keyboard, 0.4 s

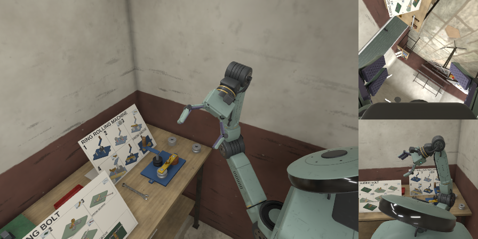R 56 441 551, -56 54 -63, 80 55 -24, 120. Base. Camera 1843, 0 57 82, 100 0 0

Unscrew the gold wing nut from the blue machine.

> a48 f114 w100 i17 e15 l12
